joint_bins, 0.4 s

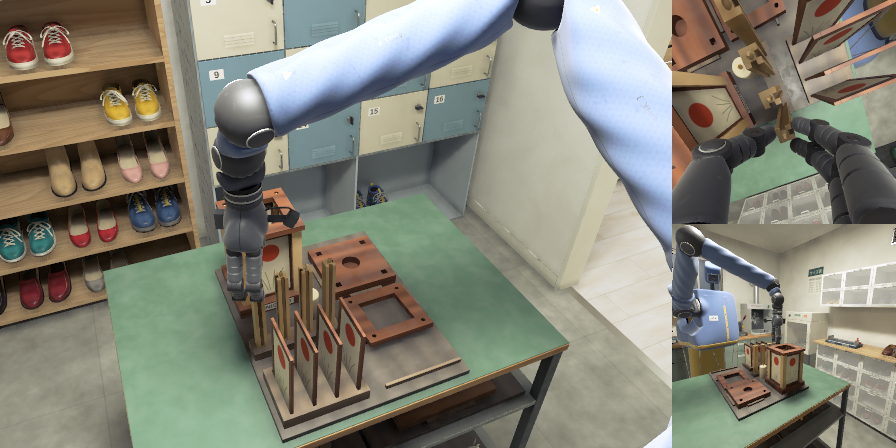R joints 125 10 -120 99 -62 30 34, 746 67 189, 0 0 -100, -80 60 0, 18, tips 0 -21 176, 15 19 178, -15 19 178. Torso joints 642. Base. Camera 67 369 880, 65 -46 -61, -56 -83 2

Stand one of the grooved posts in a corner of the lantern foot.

128 127 125 129 132 127 130 22 128 127 128 128 129 128 128 123 128 129 128 128 128
